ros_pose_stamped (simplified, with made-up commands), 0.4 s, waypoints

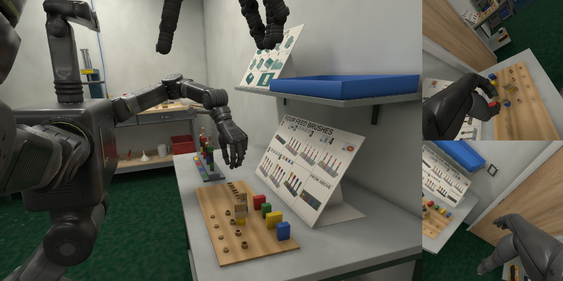R 325 -424 497, 0 0 -100, 100 -1 0, 96, tips 15 -12 123, 21 106 124, 4 106 125, -13 107 122, -28 104 102. L 449 -27 180, 0 1 -100, -29 96 1, 20, tips 15 -29 124, 23 -65 125, 6 -65 125, -9 -40 66, -22 -39 59. Base. Camera 255 -701 462, 19 94 -28, 97 -22 -7
right_pose: {position: {x: 0.3247, y: -0.4240, z: 0.4973}, orientation: {x: 0.710, y: 0.704, z: 0.000, w: 0.001}}
right_gripper: {position: 0.0960}
right_thumb: {thumb_x: 0.0150, thumb_y: -0.0120, thumb_z: 0.1231}
right_index: {index_x: 0.0211, index_y: 0.1057, index_z: 0.1242}
right_middle: {middle_x: 0.0040, middle_y: 0.1063, middle_z: 0.1253}
right_ring: {ring_x: -0.0125, ring_y: 0.1067, ring_z: 0.1216}
right_little: {little_x: -0.0281, little_y: 0.1044, little_z: 0.1022}
left_pose: {position: {x: 0.4494, y: -0.0269, z: 0.1796}, orientation: {x: 0.148, y: -0.989, z: -0.004, w: 0.002}}
left_gripper: {position: 0.0205}
left_thumb: {thumb_x: 0.0150, thumb_y: -0.0293, thumb_z: 0.1240}
left_index: {index_x: 0.0234, index_y: -0.0650, index_z: 0.1252}
left_middle: {middle_x: 0.0062, middle_y: -0.0646, middle_z: 0.1251}
left_ring: {ring_x: -0.0094, ring_y: -0.0402, ring_z: 0.0656}
left_little: {little_x: -0.0216, little_y: -0.0385, little_z: 0.0594}
base: {forward: 0.0000, left: 0.0000, turn_left: 0.000}

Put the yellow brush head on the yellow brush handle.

right_pose: {position: {x: 0.3250, y: -0.4241, z: 0.4972}, orientation: {x: 0.707, y: 0.707, z: -0.001, w: 0.000}}
left_pose: {position: {x: 0.4504, y: -0.1011, z: 0.1450}, orientation: {x: 0.008, y: -1.000, z: -0.001, w: 0.001}}
left_gripper: {position: 0.0203}
left_thumb: {thumb_x: 0.0149, thumb_y: -0.0282, thumb_z: 0.1244}
left_index: {index_x: 0.0229, index_y: -0.0648, index_z: 0.1252}
left_middle: {middle_x: 0.0061, middle_y: -0.0654, middle_z: 0.1250}
left_ring: {ring_x: -0.0098, ring_y: -0.0405, ring_z: 0.0657}
left_little: {little_x: -0.0212, little_y: -0.0395, little_z: 0.0594}
base: {forward: 0.0005, left: -0.0001, turn_left: 0.000}
